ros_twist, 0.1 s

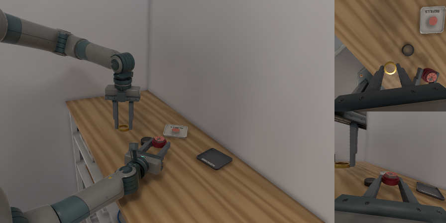R 646 128 885, 74 67 -4, 67 -74 0, 56. L 537 248 925, 0 0 -100, 89 -46 0, 45. Base. Camera 255 -688 1433, 41 81 -41, 90 -43 5

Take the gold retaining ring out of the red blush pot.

right_twist: {linear: {x: 0.000, y: 0.000, z: 0.000}, angular: {x: 0.00, y: 0.00, z: 0.00}}
right_gripper: {position: 0.046}
left_twist: {linear: {x: 0.000, y: 0.004, z: -0.199}, angular: {x: 0.00, y: 0.00, z: 0.00}}
left_gripper: {position: 0.035}
cmd_vel: {linear: {x: 0.000, y: 0.000}, angular: {z: 0.00}}
